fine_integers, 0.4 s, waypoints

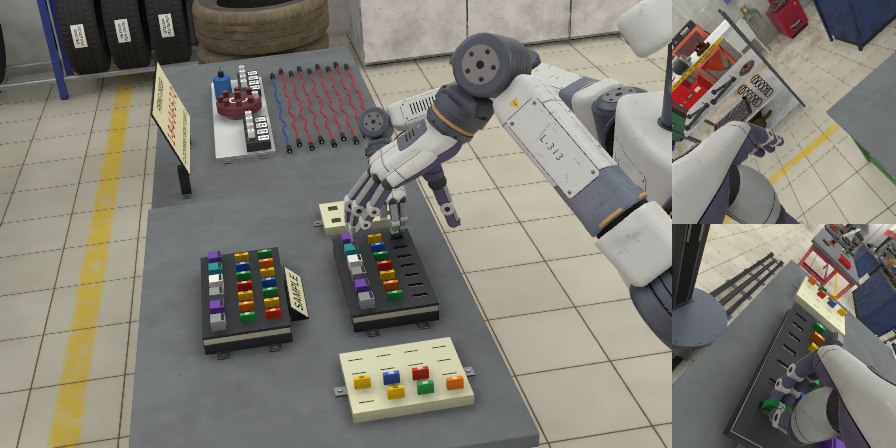R 470 -465 924, 0 2 -100, -10 100 2, 4, tips 15 37 124, 23 56 125, 6 57 125, -10 42 56, -22 41 51. L 501 304 1366, 0 0 -100, -100 0 0, 96, tips 15 12 123, 21 -106 124, 4 -106 125, -13 -107 122, -28 -104 102. Base. Camera 563 1287 1922, 2 -87 -49, -100 2 -8
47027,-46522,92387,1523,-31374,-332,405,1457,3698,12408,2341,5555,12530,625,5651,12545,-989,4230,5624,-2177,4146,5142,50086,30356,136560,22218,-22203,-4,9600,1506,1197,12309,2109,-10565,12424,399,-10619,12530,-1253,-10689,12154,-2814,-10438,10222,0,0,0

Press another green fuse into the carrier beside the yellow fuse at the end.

46944,-46477,92050,976,-31399,-332,0,1619,5220,11845,2195,4701,12189,572,4920,12221,-999,4251,5596,-2140,4147,5141,50056,30345,136576,22220,-22205,-2,9600,1506,1197,12309,2109,-10566,12424,399,-10619,12530,-1253,-10689,12154,-2814,-10438,10222,0,11,-1
